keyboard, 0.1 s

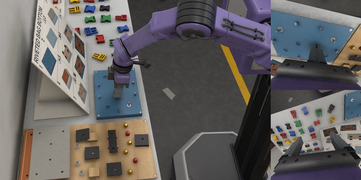R -141 744 1304, 0 100 0, 4 0 -100, 94. L -56 964 941, -14 99 -2, 12 0 -99, 4. Base. Camera 1848, 1 71 70, 100 -1 0

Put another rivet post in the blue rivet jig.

L> a1 f1 l3 x4
